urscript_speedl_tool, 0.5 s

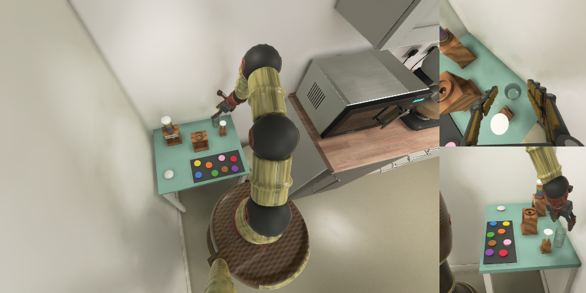R -19 932 750, -46 85 26, 49 0 87, 72. Camera 1086, 0 88 47, 100 0 0

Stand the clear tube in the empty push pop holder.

speedl(in_tool([-0.011, -0.002, 0.042, 0.00, 0.00, 0.00]), a=5)
rq_move(115)
